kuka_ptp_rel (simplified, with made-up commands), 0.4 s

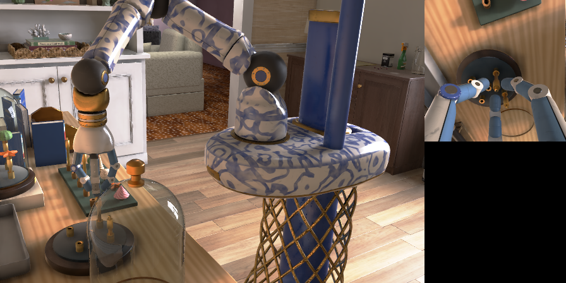R joints -132 -57 -116 109 -62 58 -88, 504 -13 130, 0 0 -100, -68 73 0, 22, tips 0 -19 147, 16 10 147, -17 9 146. Torso joints 586. Base. Camera 731 856 547, -49 -81 -33, -86 51 4

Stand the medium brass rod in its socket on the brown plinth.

PTP_REL {A1 10.53, A2 2.70, A3 3.44, A4 -2.15, A5 4.02, A6 3.93, A7 -6.75}
GRIP(27.3)
SET_thumb({thumb_x 0.0, thumb_y -2.8, thumb_z 0.0})
SET_index({index_x 3.6, index_y 0.7, index_z 0.0})
SET_middle({middle_x -1.6, middle_y 1.2, middle_z 0.0})
